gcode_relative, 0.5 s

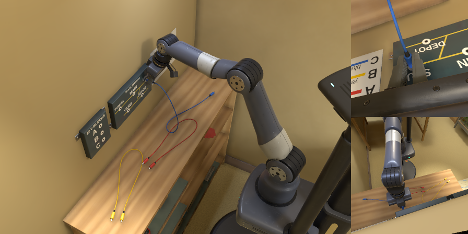R 691 -116 269, 37 1 -93, 1 100 2, 12. Base. Camera 75 841 1235, 32 -61 -73, -89 -47 0

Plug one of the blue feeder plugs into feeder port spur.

G91 G1 X5.7 Y0.2 Z0.3 A0.0 B0.0 C0.0 S0.0
